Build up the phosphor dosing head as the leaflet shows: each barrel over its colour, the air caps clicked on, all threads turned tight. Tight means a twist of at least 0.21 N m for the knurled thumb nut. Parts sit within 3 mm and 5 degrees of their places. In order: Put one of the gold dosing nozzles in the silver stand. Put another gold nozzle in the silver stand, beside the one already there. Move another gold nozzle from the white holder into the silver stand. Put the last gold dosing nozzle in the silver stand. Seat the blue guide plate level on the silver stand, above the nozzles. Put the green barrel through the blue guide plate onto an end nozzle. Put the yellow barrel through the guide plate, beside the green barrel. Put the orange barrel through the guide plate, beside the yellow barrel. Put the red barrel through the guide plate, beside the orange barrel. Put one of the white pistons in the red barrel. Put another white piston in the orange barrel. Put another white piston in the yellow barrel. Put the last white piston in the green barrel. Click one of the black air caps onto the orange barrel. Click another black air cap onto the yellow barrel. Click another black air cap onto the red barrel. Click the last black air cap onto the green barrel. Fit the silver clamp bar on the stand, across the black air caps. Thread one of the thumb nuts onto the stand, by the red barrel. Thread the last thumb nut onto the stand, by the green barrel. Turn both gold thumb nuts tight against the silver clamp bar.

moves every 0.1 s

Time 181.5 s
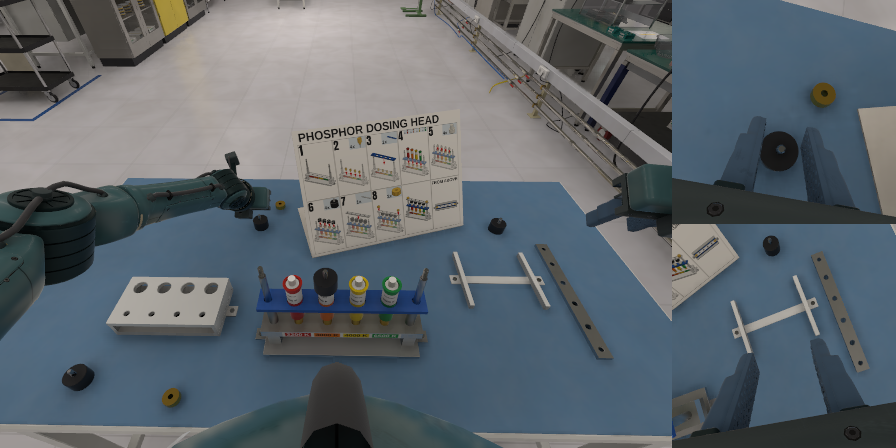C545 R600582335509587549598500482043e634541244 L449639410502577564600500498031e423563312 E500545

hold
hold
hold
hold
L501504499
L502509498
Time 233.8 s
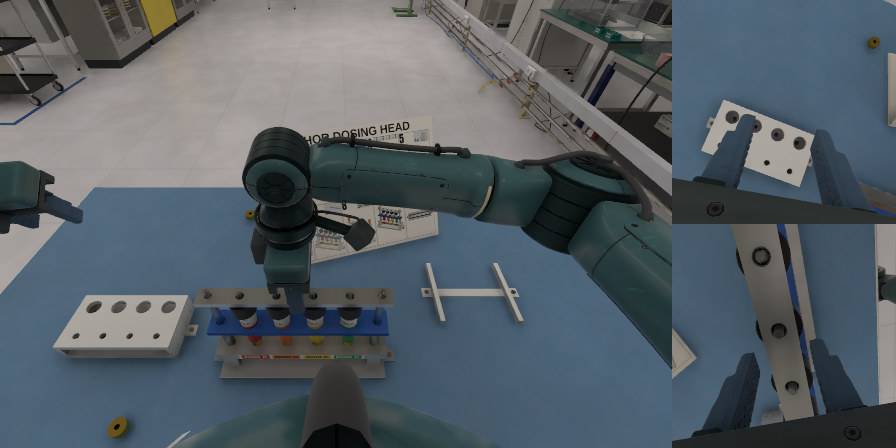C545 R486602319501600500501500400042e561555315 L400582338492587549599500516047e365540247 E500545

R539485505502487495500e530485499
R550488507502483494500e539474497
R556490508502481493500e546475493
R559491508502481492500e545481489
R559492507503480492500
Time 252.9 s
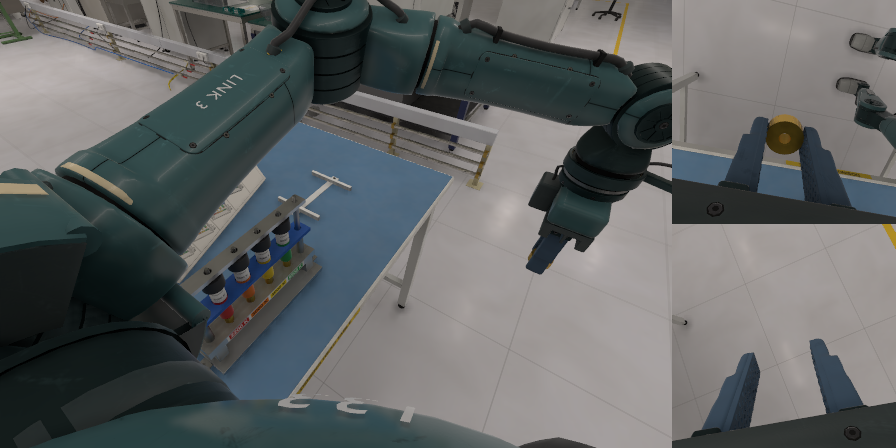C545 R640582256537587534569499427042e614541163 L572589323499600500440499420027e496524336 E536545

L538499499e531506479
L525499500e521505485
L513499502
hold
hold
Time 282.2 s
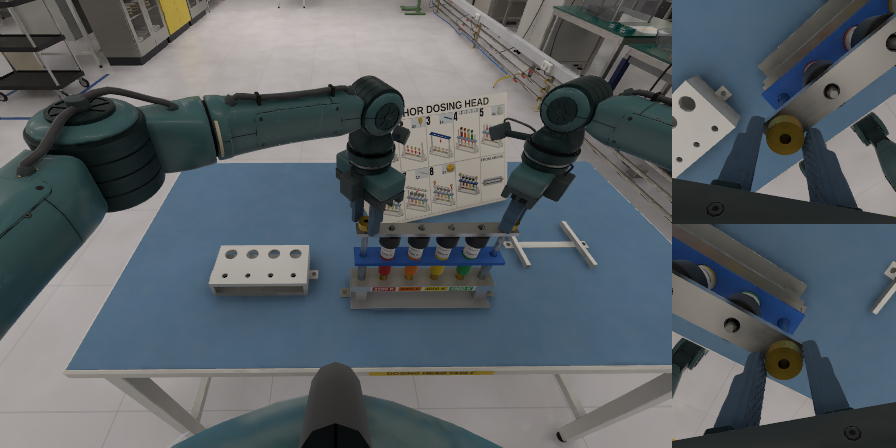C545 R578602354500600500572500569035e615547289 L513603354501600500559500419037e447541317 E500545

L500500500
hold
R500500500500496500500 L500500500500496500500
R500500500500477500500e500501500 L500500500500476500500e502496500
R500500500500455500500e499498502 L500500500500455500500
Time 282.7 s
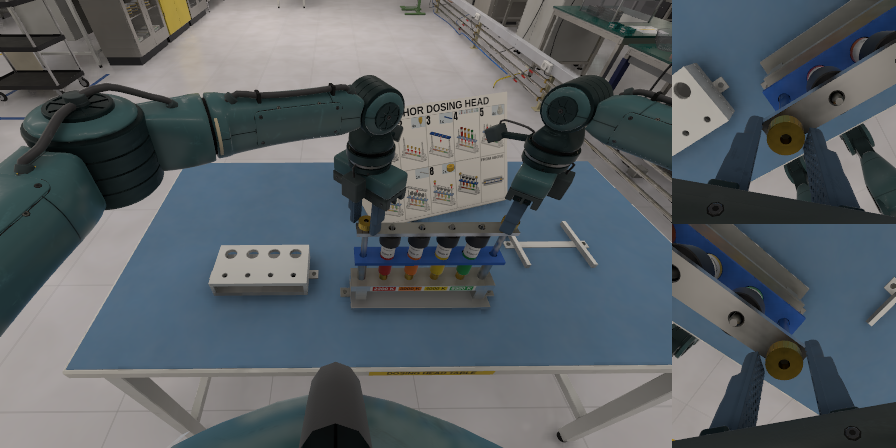C545 R578602354500600500555500584035e615546289 L513602354500600500576500435035e447540317 E500545

R500500500500445500500 L501500500499445500500
R500500501500443500500 L501500500499443499500
R500500500500442500500 L500500500499442499500e500498500
R500500500500442500500e501497499 L499500500499442500500
R500500500500442500500 L500500500499442500500
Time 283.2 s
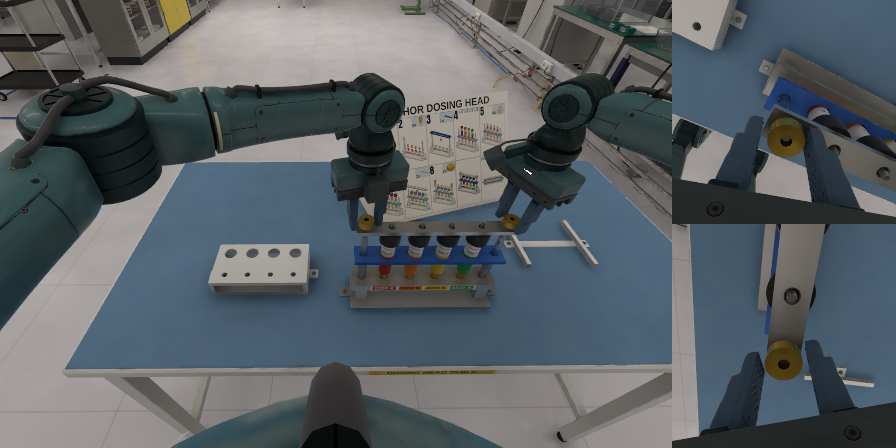C545 R578601354500600500455500589035e615545289 L513602354500600500594500534035e447539317 E500545

R500500500500442500500 L500500500500442500500
R500500500500442500500 L500500500500443500500e501496500
R500500500501443500500 L500500500499443500500
R500500500501443500500 L500500500499442499500
R500501500500442500500 L500501500499442499500e500498500
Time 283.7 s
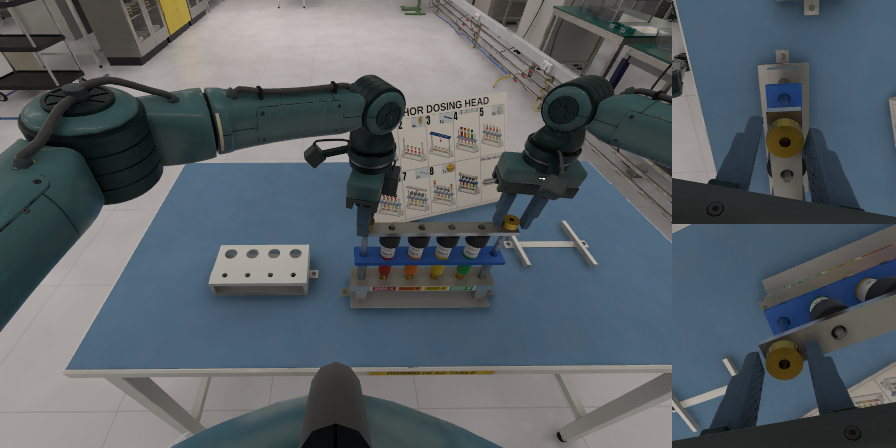C545 R578602354500600500400500504035e615546289 L513602354500600500517500599035e448539317 E500545

R500500500500442499500 L500500500500442499500
R500500500501442499500e501496499 L500499500500442500500
R500500500501442500500 L500500500499443500500
R500499500500443500500 L500500500499443499500e501496500
R500500500500443500500 L500500500499442499500
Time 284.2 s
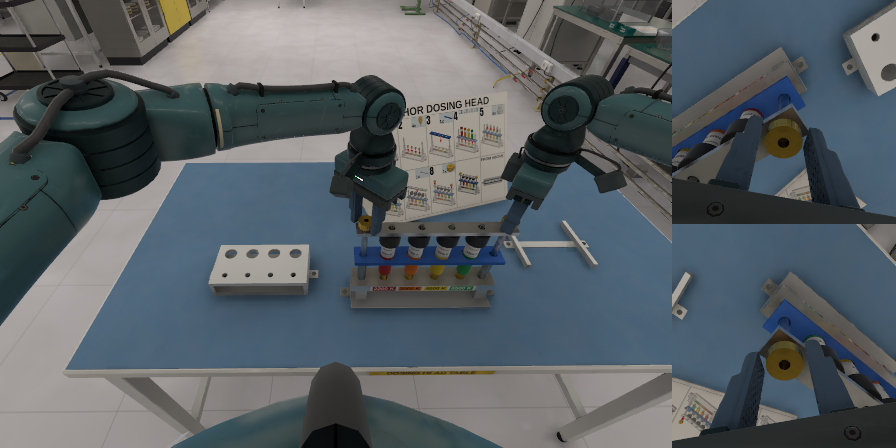C545 R578602354500600500447500415035e615545289 L513602354500600500423500564035e448537317 E500545

R500500500500442500500 L499499500499442499500
R500500500500442500500e500498500 L500500500499442500500e501496499
R500500500501442499500 L500501500499442500500
R500500500501443500500 L501500500500443500500
R500500500500443500500 L500500500500443499500e500496500
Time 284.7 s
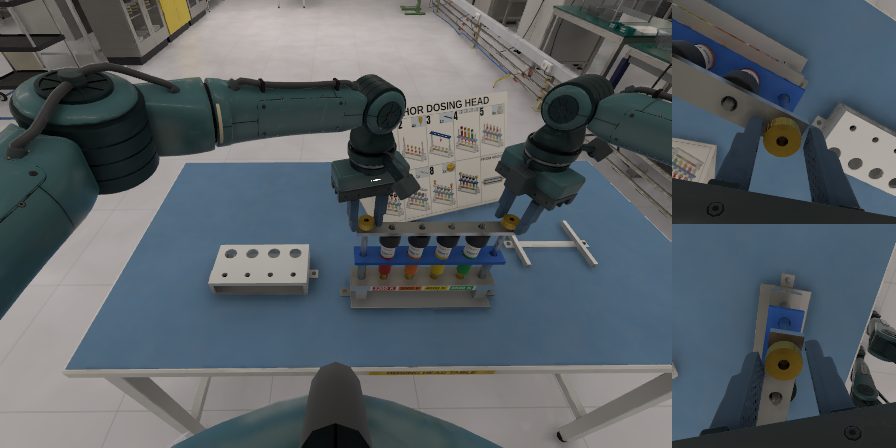C545 R578602354500600500548500412035e616545289 L513602354500600500407500464035e448536317 E500545

R500500500500442500500 L500500500500442499500
R500500500501442500500e501497499 L499500500499442499500
R500500500501442500500 L500500500499442499500
R500500500501442500500 L500500500499442500500e502495499
R500501500500443499500 L500500500499443500500
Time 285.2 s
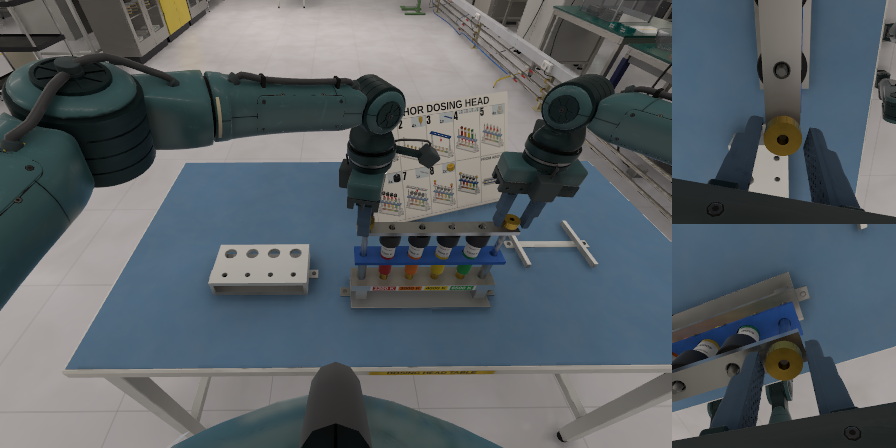C545 R578602354500600500600500499035e616544289 L513602354500600500486500401035e449534317 E500545

R500500500500447500465 L500499500500447500465
R500499500500466500500 L500499500500466500500
R500500500500487500500 L500500500500487500500
hold
R500500500500504500500e500497500 L500501500500504500500
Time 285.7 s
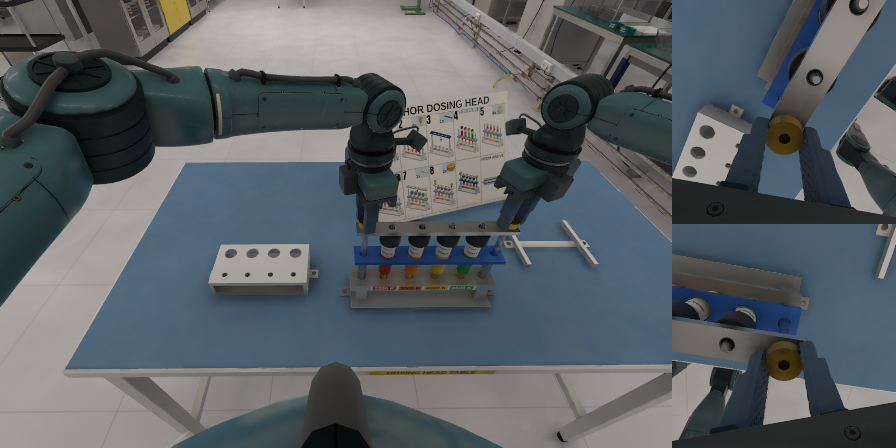C545 R578602354500600500592500538027e615545289 L513602354500600500526500403027e449533317 E500545

R500500500500523500500e501496499 L500501500500524500500
R500500500500545500500 L500501500501545500500e498501500
R500500500500556500500 L500501500501555500500
R500500500500557500500 L500501499501558500500
R500500500500557500500 L500501499501558500500e499504501
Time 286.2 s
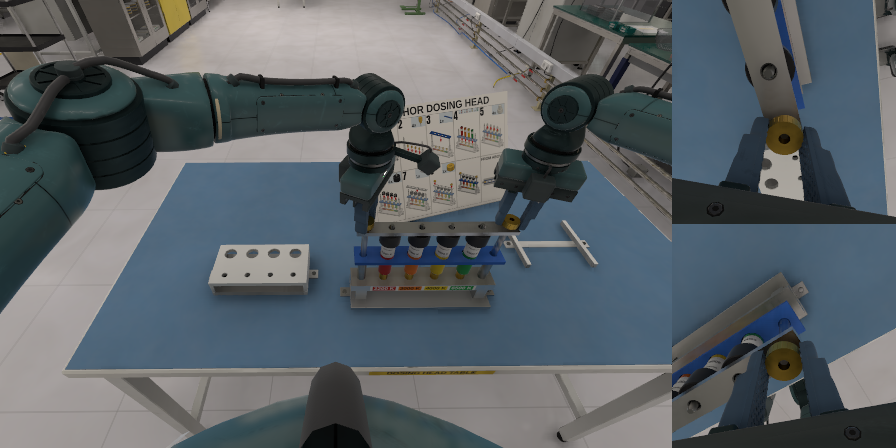C545 R578602354500600500590500456027e615544289 L513602354500600500445500417027e448534317 E500545

R500500500500558500500 L500501499501558501500
R500500500499558500500 L500501499501558501500
R500500500499558501500e500499500 L500501498501559500500e497501500
R500500500500558500500 L499501498500558500500
R500500500500558500500 L499501498500558501500
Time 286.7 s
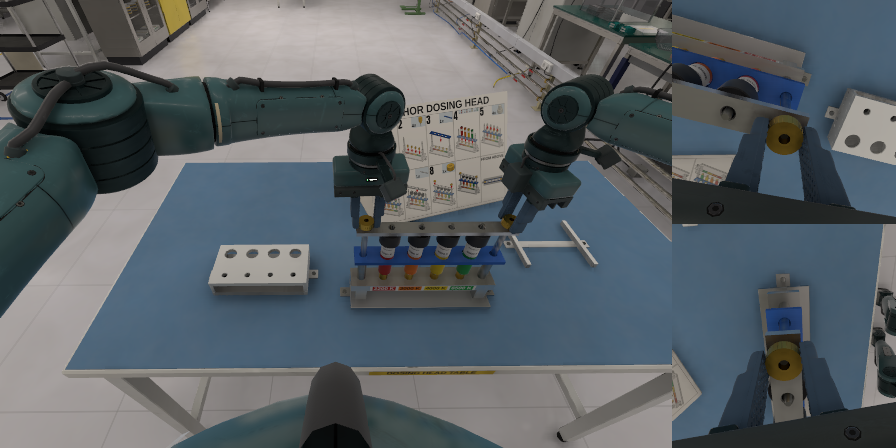C545 R578602354500600500506500400027e615544289 L513602354501600500400501507027e448536317 E500545

R500500500500558500500 L499501498500558501500
R500500500500558500500 L498501498500558501500e499501500
R500500500499558500500e500497500 L498501498501558501500
R500500500499558500500 L498501498501558502500
R500500500500558500500 L498501498501558502500
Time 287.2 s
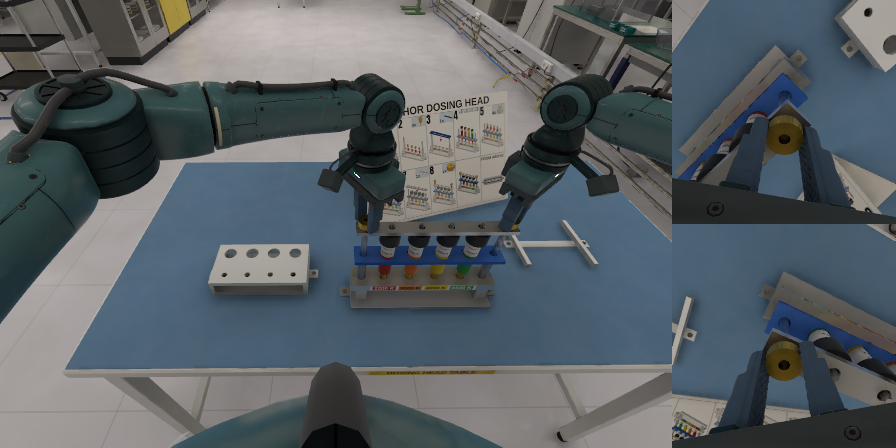C545 R578602354500600500416500446027e615544289 L514602354501600500457500590027e448537317 E500545

R500500500500557501500 L497501499501558502500
R500500500500558501500 L497501499501559502500e500500500
R500500501500558500500 L497501499501558502500
R500500500500558500500e500499500 L497501500501558502500
R500500500500558500500 L497501500501558501500
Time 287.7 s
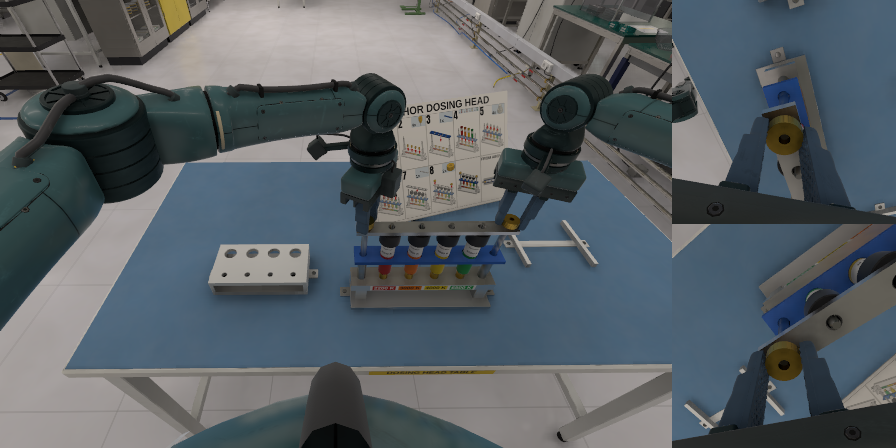C545 R578602354500600500412500547027e615546289 L514602354501600499558500582027e448539317 E500545

R500500500500558500500 L497501500501558501500
R500500500500558501500e500501500 L498501500502558501500e497500499
R500500500500557501500 L498501501502558501500
R500500500500557500500 L498501501501558501500
R500500500500558500500e500499500 L498501501501558501500e498502499
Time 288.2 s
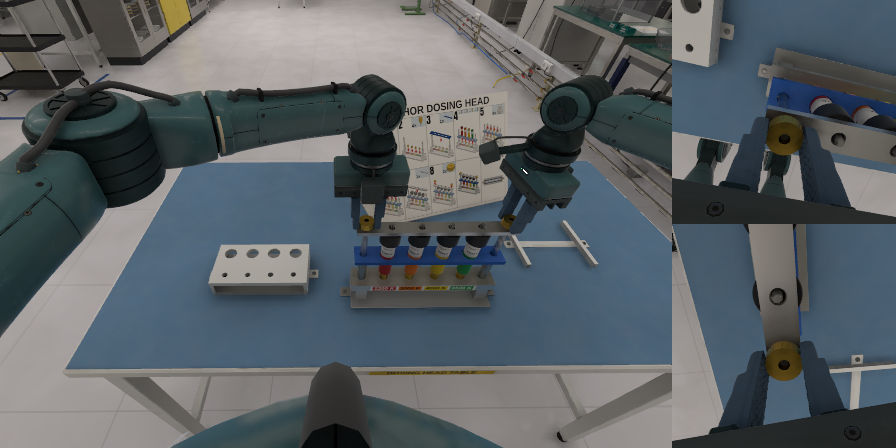C545 R578602354500600500497500600027e615546289 L513602353500600499599500490027e448540317 E500545

R500500500500558500500 L498501501501558501500
R500500500499558500500 L499501501501557501500e499499499
R500500500499554501500 L499501501501553500500
R500500500500534501500 L499501501501534500500
R500500500500513500500 L500501501501514500500
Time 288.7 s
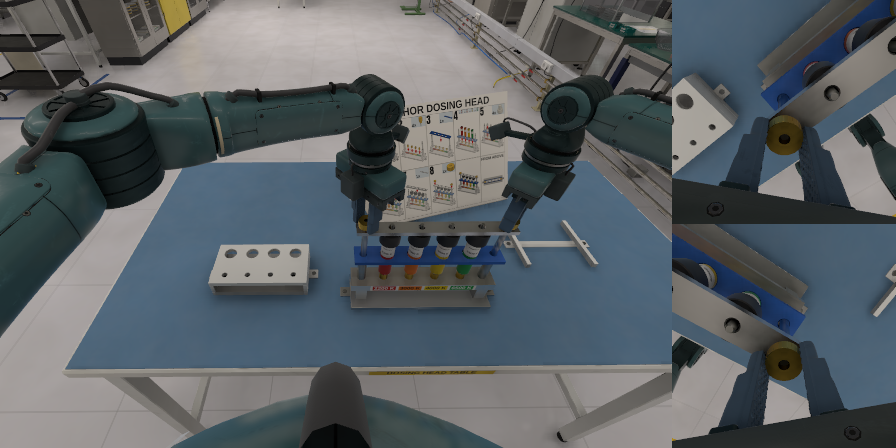C545 R578602354500600500572500570027e615546289 L513602354501600499560499420027e447540317 E500545

hold
hold
R500500500500500500510 L500501500501499500510
R500500500500500500508 L500501500501499500509
L500500500
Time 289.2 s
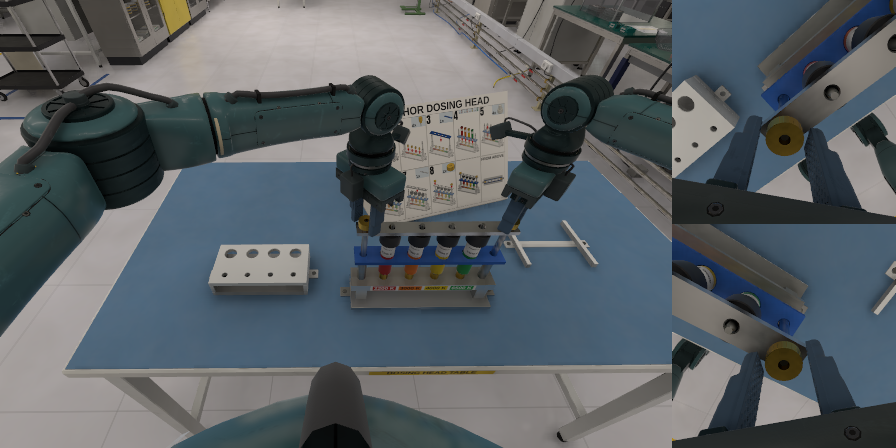C545 R578602354500600500572500569035e615546289 L513602354501600500559500420036e447540317 E500545

hold
R500500500500496500500 L500499500500496500500
R500500500500476500500 L500500500500477500500
R500500500500455500500e500496501 L500500500499456500500e502496501
R500500500500445500500 L500500500499445500500
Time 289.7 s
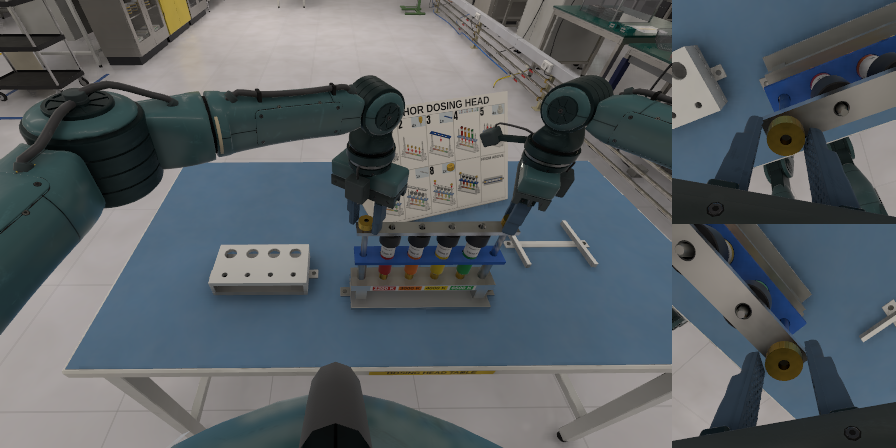C545 R578602354500600500536500593035e615546289 L513602354500600500587500452036e447540317 E500545

R500500500501443500500 L500500500499442500500
R500500500501442500500 L500500500500442499500
R500500500500442499500e499498502 L500500500500442499500e499497501
R500500500500443499500 L500500500499442500500
R500500500500442500500 L501500500499442500500
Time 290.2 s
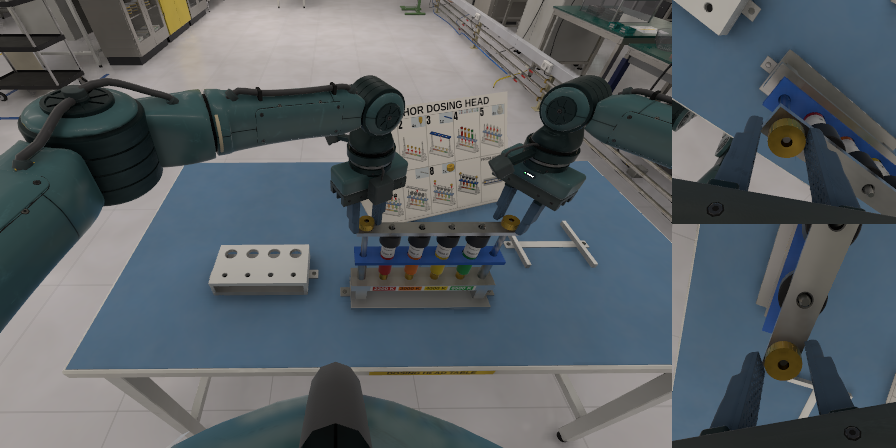C545 R578602354500600500437500578035e615546289 L513602354500600500585500553036e447539317 E500545

R501500500500442500500 L501500500499443499500e501497500
R500500500500443500500e500498500 L500500500500443499500
R500500500500442500500 L499500500500442500500
R500500500501442500500 L500500500499442500500
R500501500501442500500 L500500500499442499500
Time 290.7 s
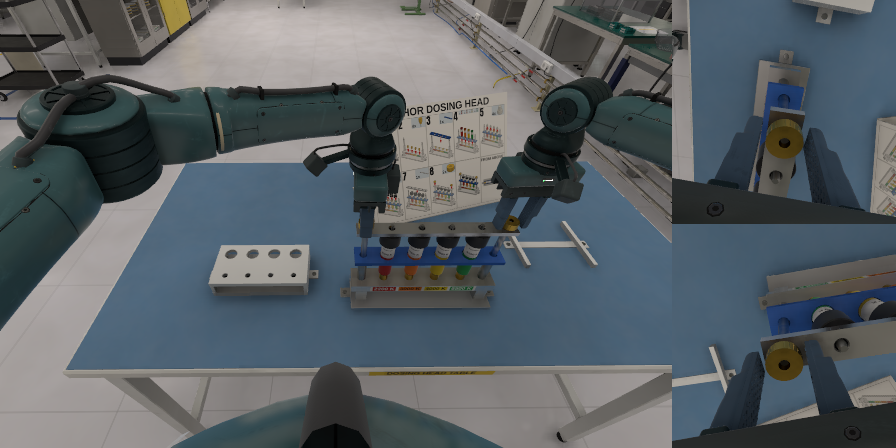C545 R578602354500600500401500483035e615546289 L513603354500600500496500600036e448538317 E500545

R500500500500443500500e500497501 L500500500499443499500e499498500
R500499500500443499500 L500500500499443499500
R500499501501442499500 L500500500499442500500
R500500500500442500500 L500500500499442500500e500496499
R500501500500442500500 L500500500499442500500
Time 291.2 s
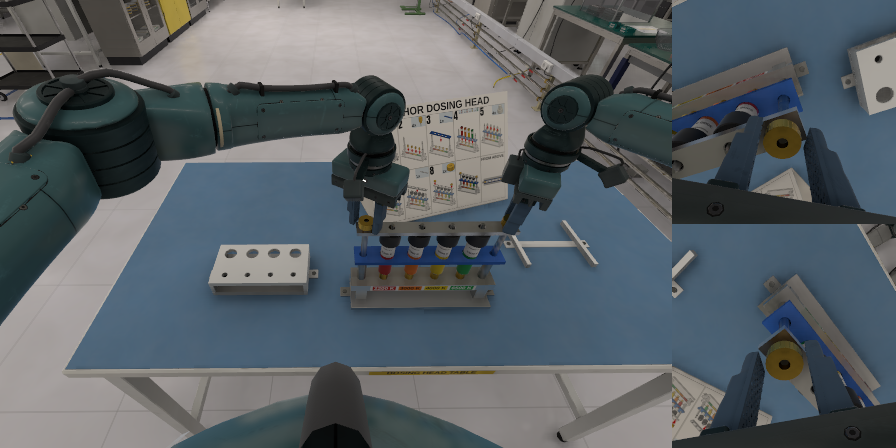C545 R578602354500600500466500406035e615545289 L513602354500600500411500546036e448537317 E500545

R500500500500442500500e500498500 L500499500500442499500
R500500500501442500500 L500500500500442499500
R500500500501443500500 L499500500499442499500e500495500
R500500500500443500500 L500500500499443499500
R500500500500442499500e500497500 L500500500499443500500
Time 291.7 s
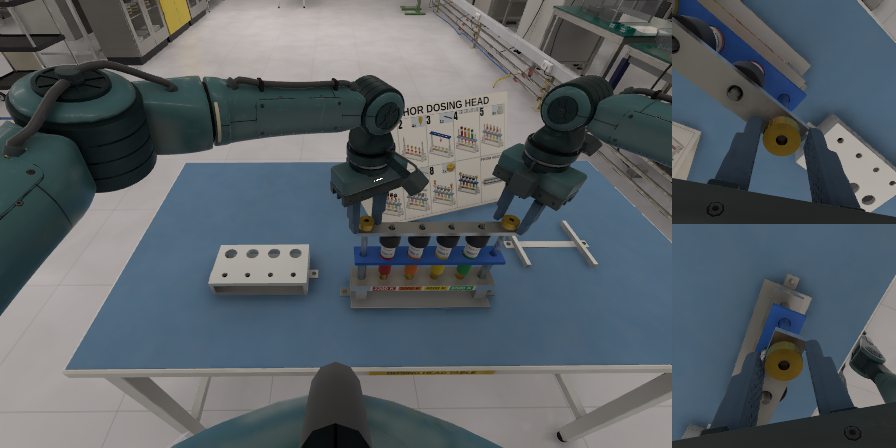C545 R578602354500600500565500424035e615545289 L513602354500600500416500445036e448535317 E500545

R500500500501442500500 L500500500499442500500
R500500500501442500500 L500500500500442500500
R500500500500442500500 L500500500500442499500e501494500
R500500500500443500500 L500500500500443499500
R500500500500447500465e500498500 L500500500499446499465
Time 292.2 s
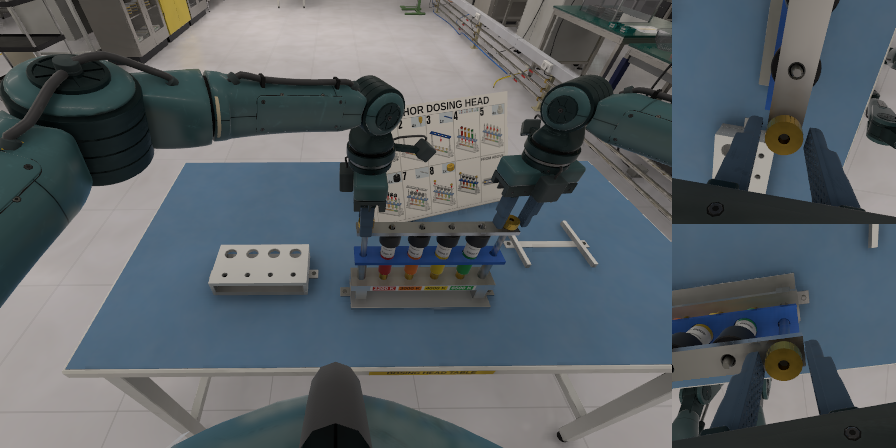C545 R578602354500600500598500519035e615545289 L513602354500600500506500400035e448533317 E500545

R500500500501466500500 L501500500499466500500
R500499501501486500500 L500500500500487500500
R500500500 L500500500
R500500500500504500500 L500500500500504500500
R500500500500524500500 L500500500500524500500
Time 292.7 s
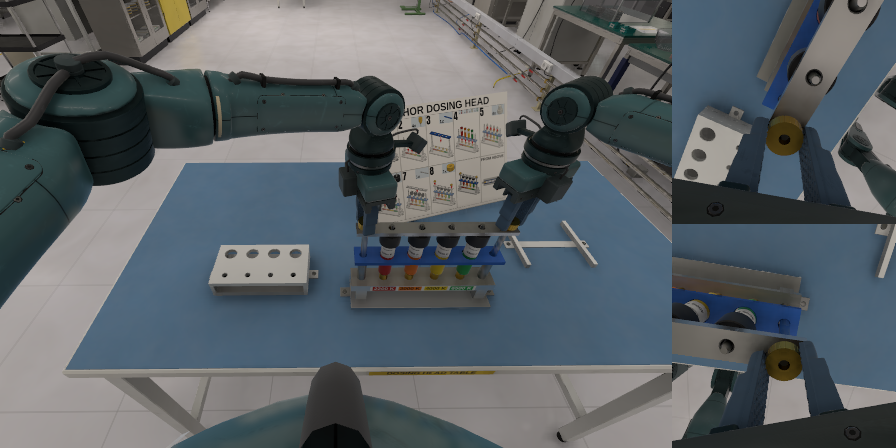C545 R578602354500600500593500537026e616544289 L513603354500600500525500403027e449533317 E500545

R500500500499545500500 L500500500501545501500
R500500500499556500500e500499501 L500500500501555501500e499502500
R500500500500558500500 L500500499501557500500
R500500500500558500500 L500500499501558500500
R500500500500558500500 L500500499501558501500e499503500
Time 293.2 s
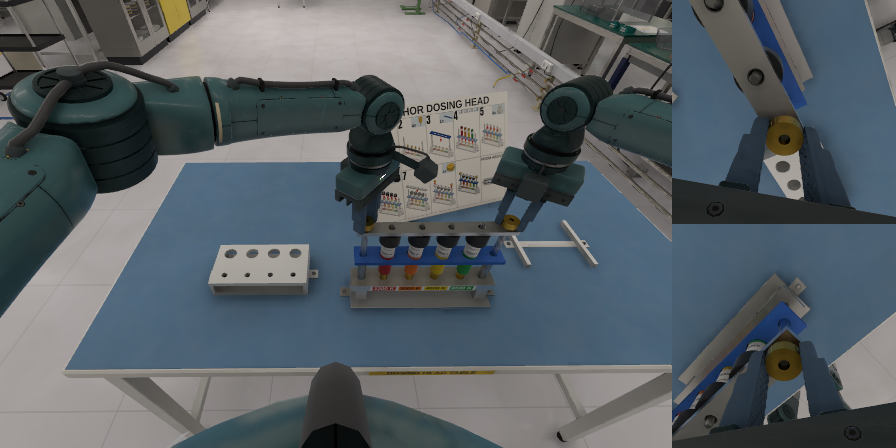C545 R578602354500600500578500438026e615545289 L513602354500600500429500430027e448535317 E500545

R500500500500558500500 L500500499501558501500
R500500500500558500500e500498500 L500500498501558500500e500501501
R500500500500558501500 L499500498500558500500
R500500500500557501500 L499500498500558500500
R500500500500558501500 L499500498501558501500e498501500
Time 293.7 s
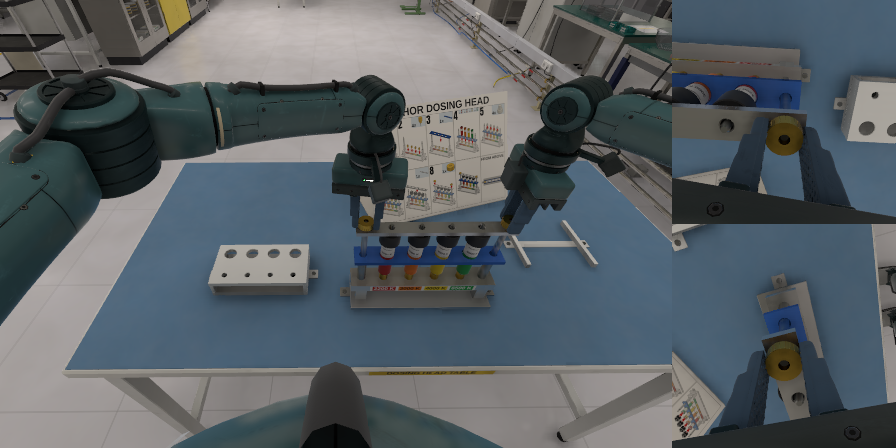C545 R578602354500600500485500401026e615545289 L513603354501600500404501528027e448537317 E500545

R500500500500558500500 L499500498501558501500
R500500500499558500500e499500501 L498500498500558501500
R500500500499558501500 L498500498500558501500
R500500500500558501500 L498500498500558502500
R500500500500558500500e500499500 L497500499501558502500e501499500
